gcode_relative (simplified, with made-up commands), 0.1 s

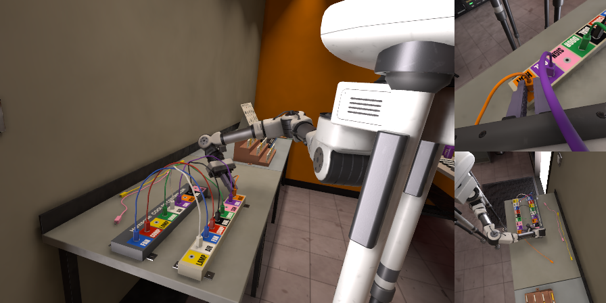R 628 -37 63, -80 1 -60, -1 100 2, 12. Base. Camera 21 561 449, 71 -65 -27, -66 -75 8

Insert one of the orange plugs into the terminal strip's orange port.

G91 G1 X0.0 Y0.0 Z-2.6 A0.1 B-0.1 C0.0 S2.4
